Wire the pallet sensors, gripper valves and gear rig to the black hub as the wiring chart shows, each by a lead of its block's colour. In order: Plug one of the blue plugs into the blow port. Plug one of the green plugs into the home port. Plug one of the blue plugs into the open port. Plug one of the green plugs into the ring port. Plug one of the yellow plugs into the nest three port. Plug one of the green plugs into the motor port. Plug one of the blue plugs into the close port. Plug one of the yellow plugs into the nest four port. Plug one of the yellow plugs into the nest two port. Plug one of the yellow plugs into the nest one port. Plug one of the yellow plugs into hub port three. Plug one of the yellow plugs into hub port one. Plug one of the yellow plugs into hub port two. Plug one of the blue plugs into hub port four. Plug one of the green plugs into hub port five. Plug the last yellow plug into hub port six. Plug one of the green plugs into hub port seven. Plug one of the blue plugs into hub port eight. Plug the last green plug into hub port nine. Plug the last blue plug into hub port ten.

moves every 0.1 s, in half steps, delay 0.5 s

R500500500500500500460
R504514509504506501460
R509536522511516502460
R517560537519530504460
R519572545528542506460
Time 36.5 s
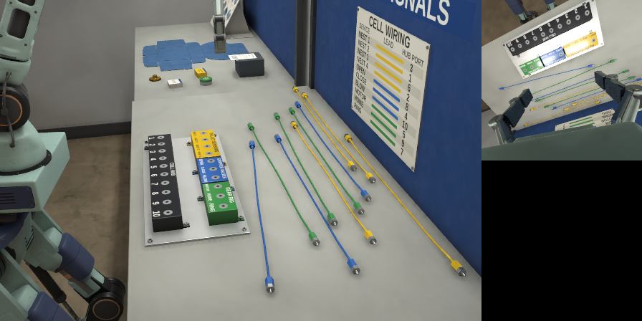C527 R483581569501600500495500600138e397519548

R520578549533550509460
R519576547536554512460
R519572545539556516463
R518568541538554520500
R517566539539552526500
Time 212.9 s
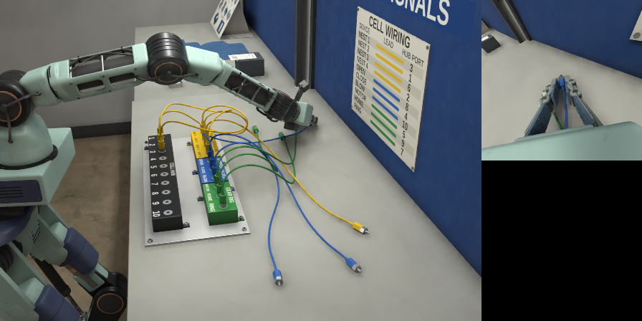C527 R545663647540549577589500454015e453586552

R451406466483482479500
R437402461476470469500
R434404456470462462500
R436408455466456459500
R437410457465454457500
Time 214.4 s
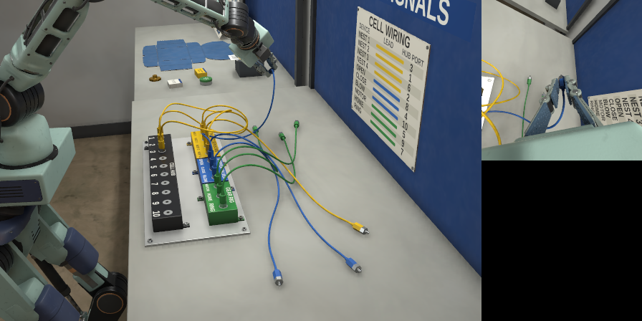C527 R509611621529565570560431540015e418530529

R424500448477442462500
R422500448477440464500
R420500449477440464500
R420500447480438466500e435486476
R417500443480438466500e433492468
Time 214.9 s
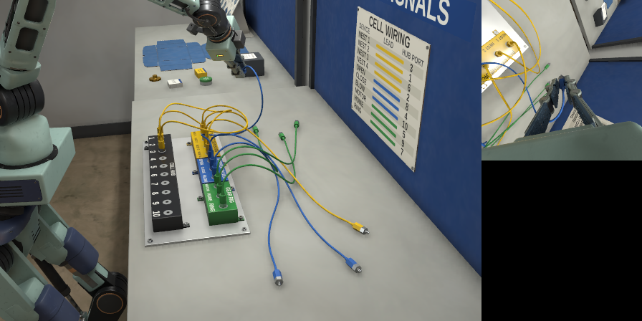C527 R489609608522573565503433574015e402522521

R414498440482436467500
R408500439482436469500
R403502436484436469500
R401510435485436471500
R405530438486442475500
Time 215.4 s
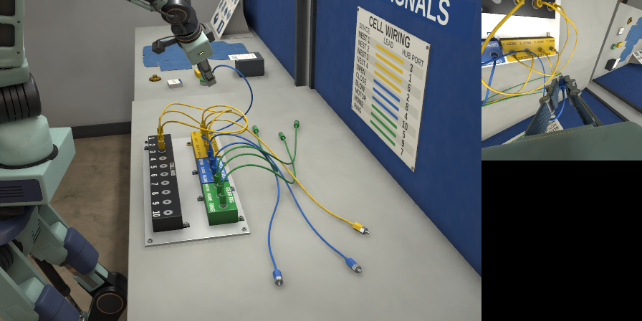C527 R465609592514580558438462568015e383518515

R418558447489450478500
R445590468492464485500
R477610489496480493500e541506492
R500608502
R511588504
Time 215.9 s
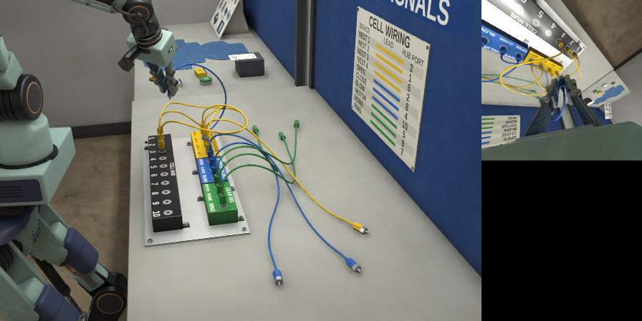C527 R443611577508585553405490530015e364524496

R519560502498500499500
R525538502
R519518502
R508504500
hold
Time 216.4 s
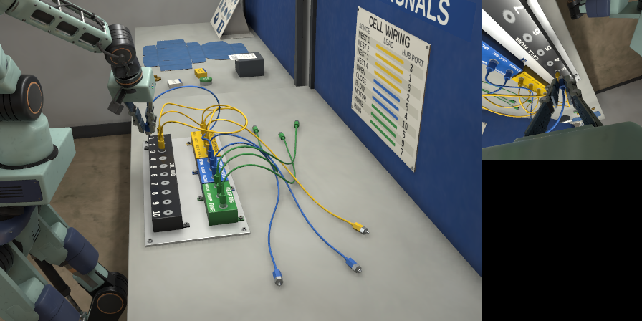C527 R434639571503586551400499508015e375528491

R500500500
hold
hold
hold
R507504503
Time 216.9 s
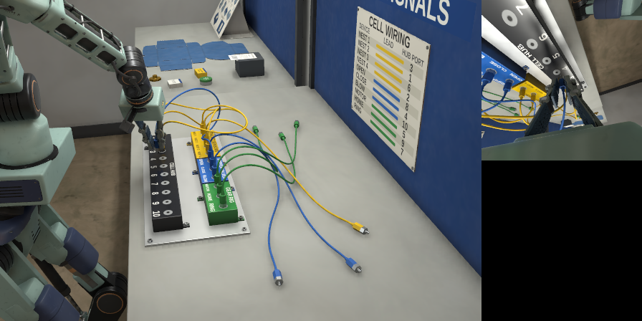C527 R438644572504587550400500508015e382529492

R513510503501500498500
R513512501501500496500
R508512500501500496500
R502510501
R502512501500500498500
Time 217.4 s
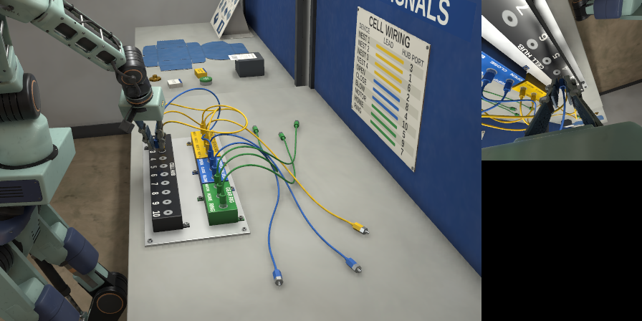C527 R438644572504587550400500508015e383529492

R500514500
R498518500
R500522500
R500526500
R500522500
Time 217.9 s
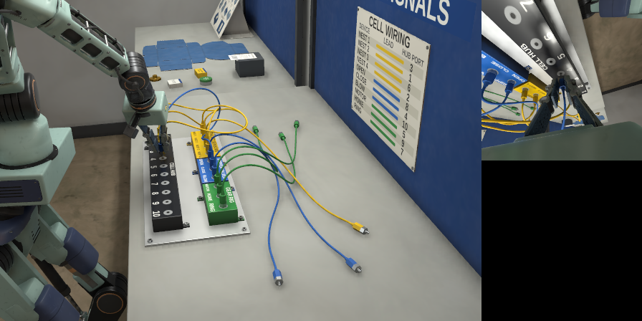C527 R440648572506586550400503508015e386530491

hold
R500504500
R500498500
R500496500
R500494500
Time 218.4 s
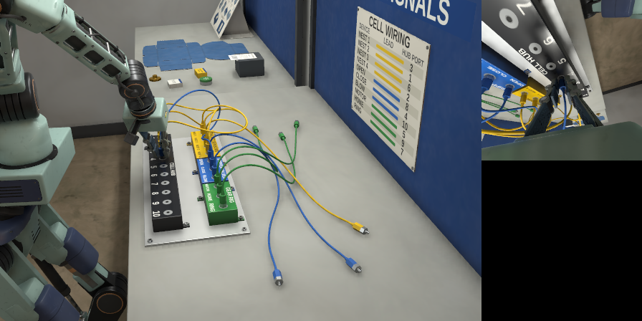C527 R440651572507585551400503508015e389532490

hold
hold
R500496498502500500511
hold
R500498498
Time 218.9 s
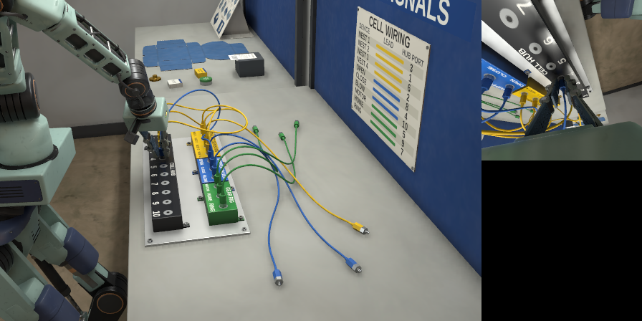C527 R440651572506586550400503508015e389531492

hold
R501490494
R498472482
R495448468
R494428458
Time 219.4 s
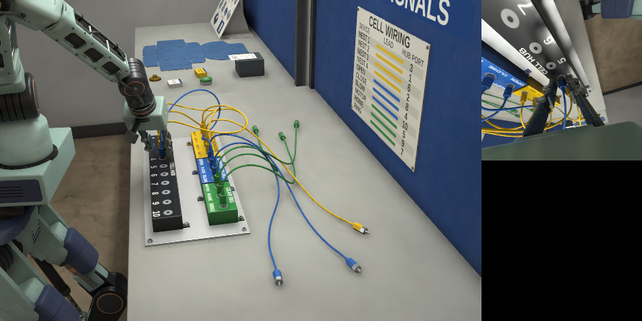C527 R440650572507586550400503508027e388531491

R494412448501504504500
R492400440504510507500
R501392444505520513513
R520392462509534521500
R548416501513546530500e509474537
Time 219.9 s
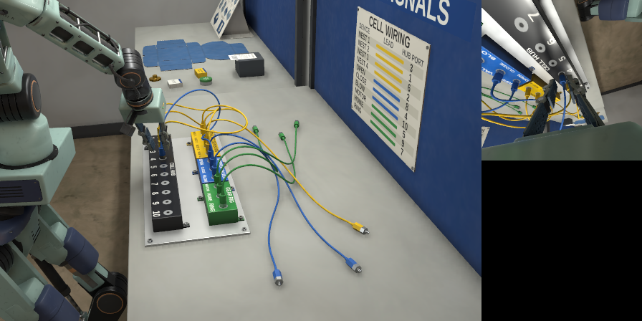C527 R439639566507586550400503508027e375530489

R575458548516552535500e572462553
R592490579517556539500e606464559
R590508584518558541500e607478555
R583512581518560541500e601492544
R580512580518560543500
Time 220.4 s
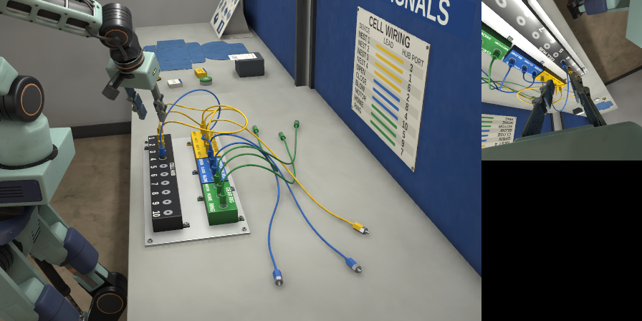C527 R443613556508584554406488532040e358527491

R579512576518558543500
R577512572518558543500
R574512571517556545500
R573512573517556547500
R573514573518556549500
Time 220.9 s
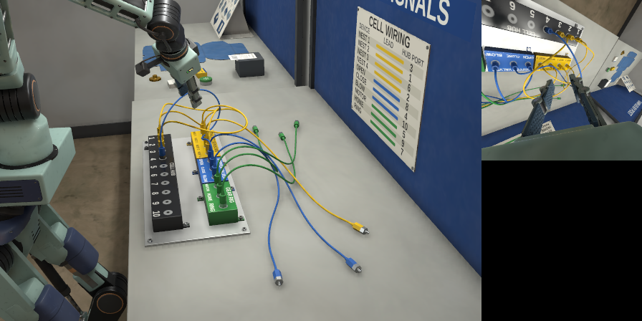C527 R466613577507578563446450568040e386523504

R572514569518554549500
R572512569518552549500
R574512571518550551500
R575514575519550553500
R577516576519550555500
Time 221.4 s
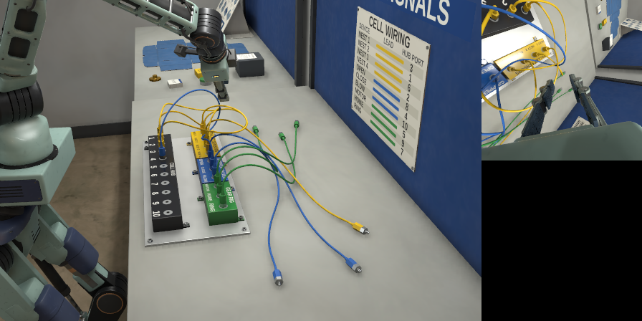C527 R488617598508569572518428567040e409529512

R580518578519548555500
R583526581519546555500
R583544581519544555500
R577566576519542553500
R566584565516538550500
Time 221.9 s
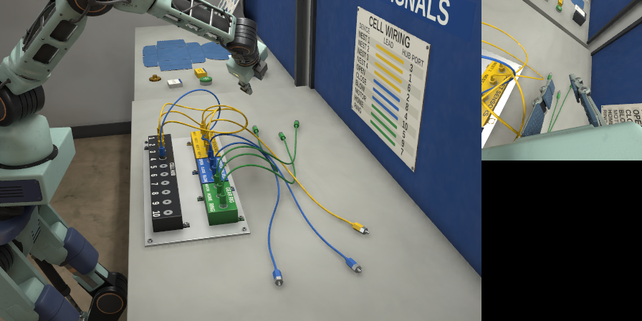C527 R506619616509562578571441539040e428540524

R554598553514532544500
R540594540512524532500
R529582526507516521500
R516556517504508509500
R506530509
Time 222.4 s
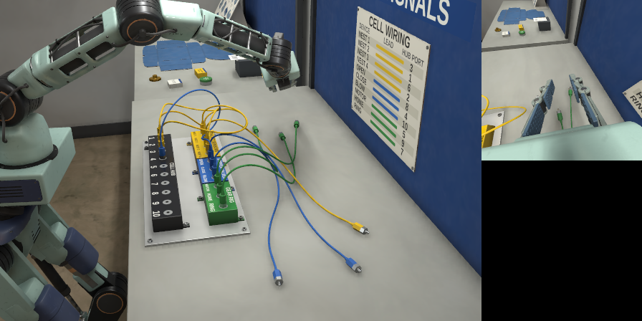C527 R526633636510553584598482500040e446563541

R503510503500502500500
hold
hold
hold
hold
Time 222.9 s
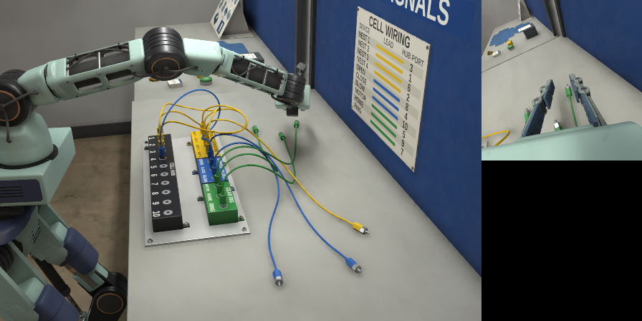C527 R533650643511550586599500488040e452581548

hold
R505522503500500500487
R508542506
R506556507500498500500
R505550503
R502538500
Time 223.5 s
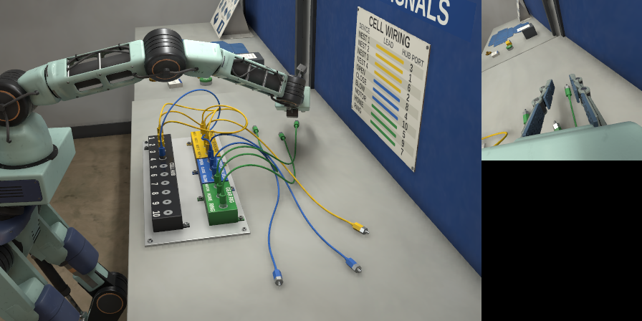C527 R533650643511550586599500487040e452581548

R500528500
R500514500
R500508500
hold
hold
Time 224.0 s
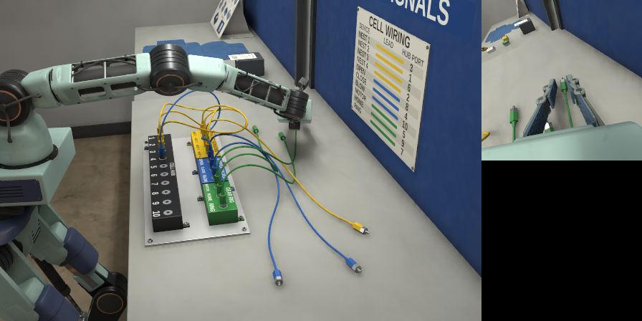C527 R534663644510550586599500488027e454592551

R500508500498500500490
R500508500498500500490
R500508500498500500490
R500508500498500500491
R500508500498500500492
R500508500498500500492
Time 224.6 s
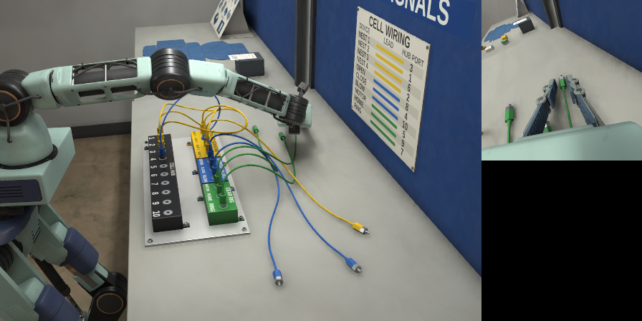C527 R534663644510550586599500488026e454593551

R500508500499500502492
hold
hold
R498486499
R493460496498500500500
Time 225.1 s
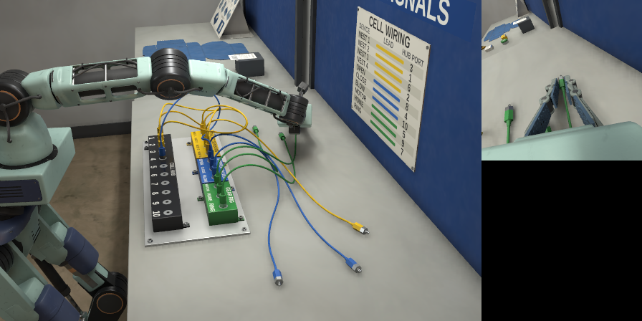C527 R535663644510550586599500488016e454593551

R487426489499498494500
R477408481497492488500e485416462
R468398470493484477500
R459392464488474466500
R454386463485468454500
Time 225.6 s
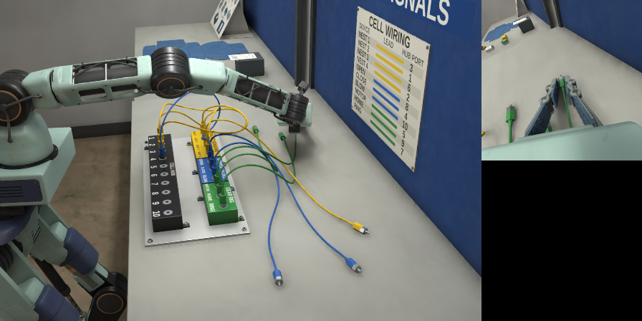C527 R534658643510550586599500488015e453589550

R454386460484462448500
R451394458483458446500
R448408455481456445500
R436430447481454445500
R428452439481452447500
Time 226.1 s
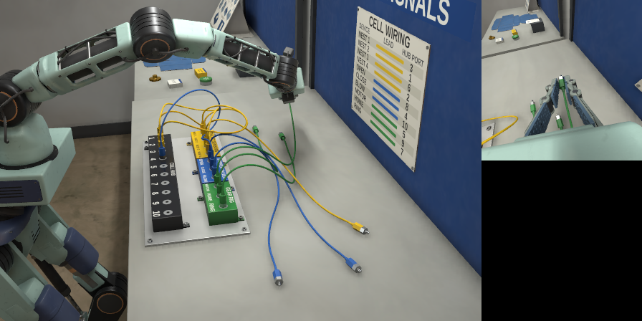C527 R525632636511554583596474505015e445562539

R423472434483450446500
R423486434484450448500
R423494436482450451500e438460455
R423498436482448451500
R423500436482446451500
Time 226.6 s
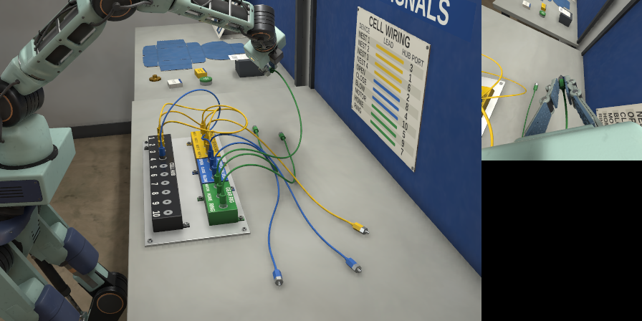C527 R509611622510563577561435545015e428539530

R425500435483446453500
R423500434483444453500
R420500432483442455500
R420500432484442457500
R420500430484442459500
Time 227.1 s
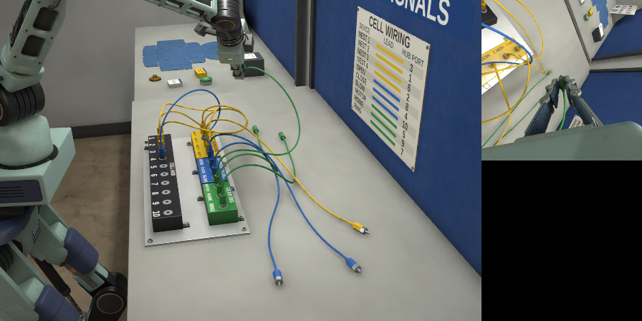C527 R489609604508571570500430571015e410527518

R421498434485446462500
R426498439486450466500
R426502437487452470500e427502462
R420502432489450470500e425524419
R417506425489448470500
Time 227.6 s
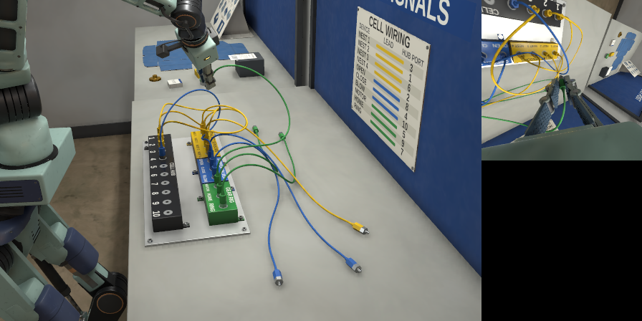C527 R468609586507578562438455564015e387519514

R415528427489450472500
R427558441490458476500
R451592464492470483500
R478610487496482491500
R502606500e566504493
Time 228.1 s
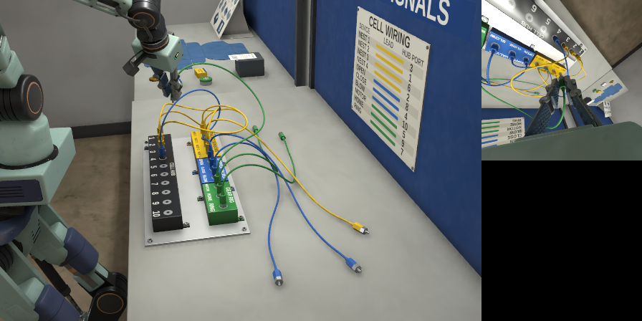C527 R446610568505584555406486531015e365521501

R513590501e574504499
R521562503e564506499
R524536505e548506501
R517516502e525502502
R508504500e511500502
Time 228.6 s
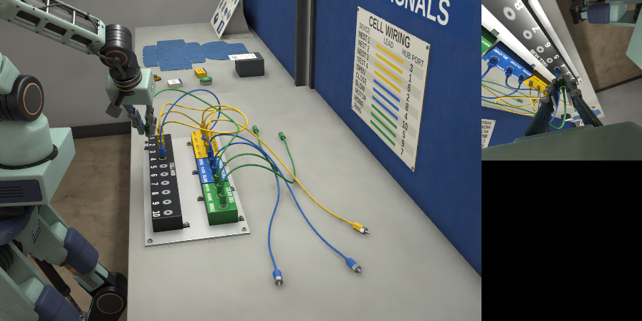C527 R435634560503585552400499508015e366528490

Re500500502
R500500500
hold
hold
hold
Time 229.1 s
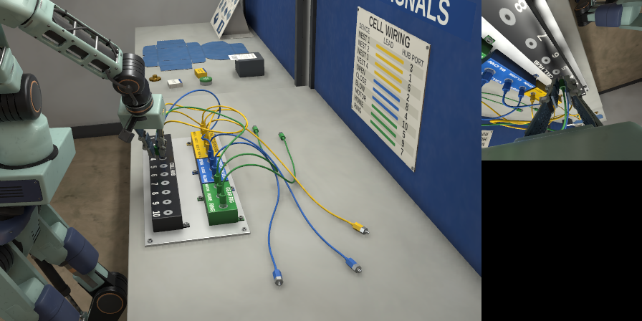C527 R440644561504586551400500508015e377530489

R506504501
R512510499498500500500
R512514499
R508512500
R502510500
R500512500
R500516500
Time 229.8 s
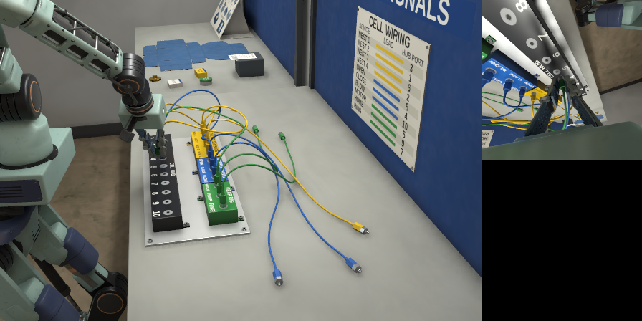C527 R441645561504586551400500508015e379530489

R500518500
R498522500
R498526500
hold
hold
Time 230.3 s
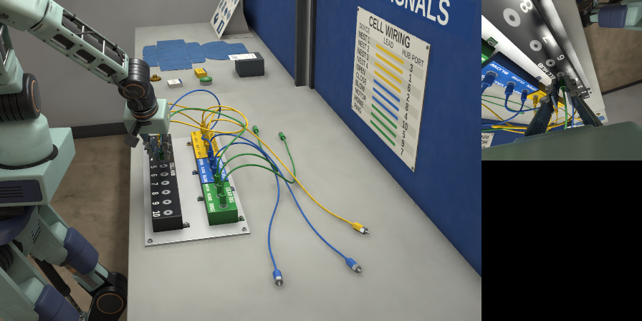C527 R442649561504586551400500508015e383531489

R500504500
R500498498
R500496498
hold
R500494498
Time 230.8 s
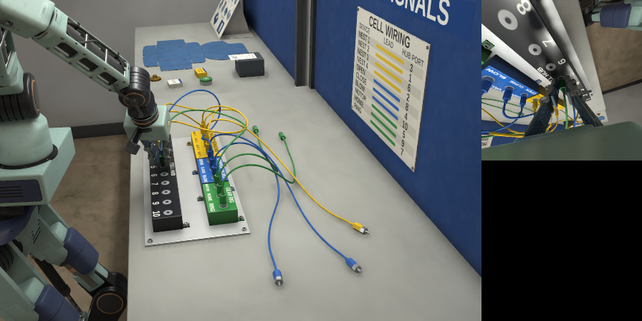C527 R442651561505586551400500508015e385533487

hold
hold
R500496498500500500511
hold
R500496498
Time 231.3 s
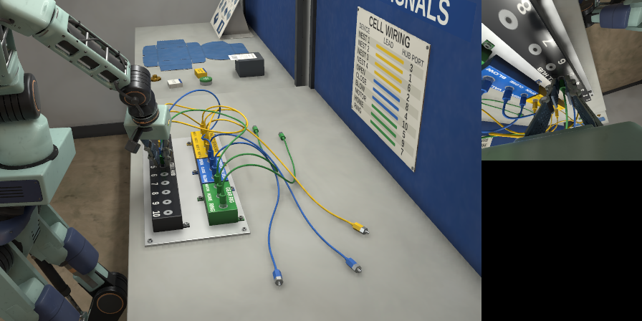C527 R442651561504586550400500508015e385532488

hold
R499490494
R498472484
R497450470
R497432460
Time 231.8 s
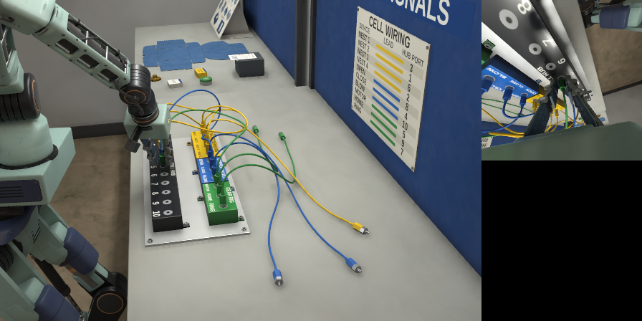C527 R442650561504586550400500508027e384532489

R496414449500500498500
R496400441497498497500
R501396436490496492513
R515400433483494488500
R544418434476490483500
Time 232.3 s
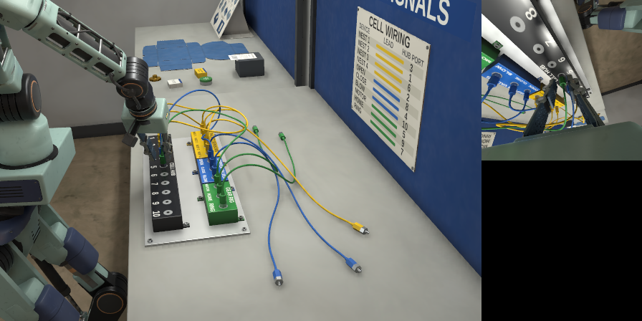C527 R442640555505587550400500509027e373529489

R580450440473488480500
R609482450468486479500
R622502459463486476500e577470550
R621514465459486475500
R622516467455486476500
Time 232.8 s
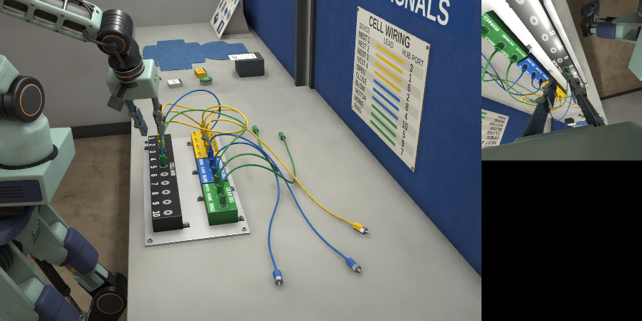C527 R445614538512591539401512504040e354525495

R619514466455486476500e582490544
R614512469456486478500e577502531
R612514470454486480500e583508528
R614514471453486482500e589516528
R616514469451486483500e594526525
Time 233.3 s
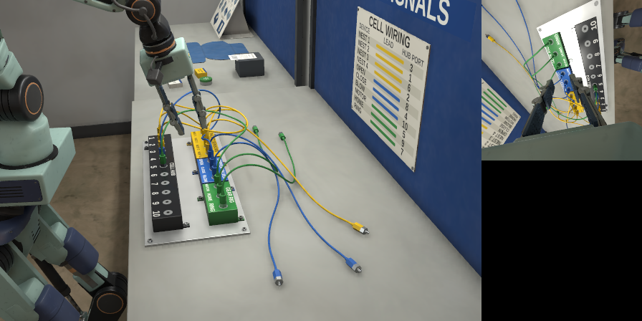C527 R473614527526596513405528486040e374519507

R619514466449488485500e602538523
R624516467449488485500e608550524
R622524469450490489500e611562525
R618534470451490491500e612574531
R609554472453492493500e609586534
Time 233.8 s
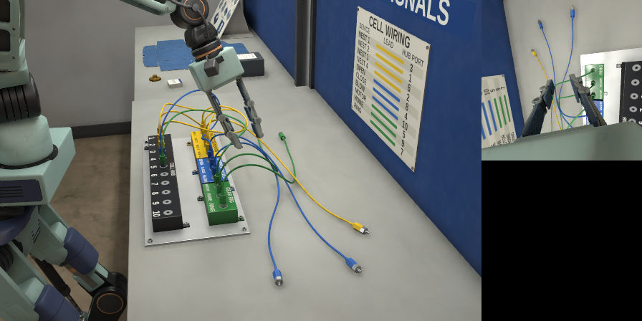C527 R503618518541589479413531461040e398523513

R595574476457494494500
R580592481462494497500
R562596485469496497500
R543584490479498497500
R528564496489498496500e534564513
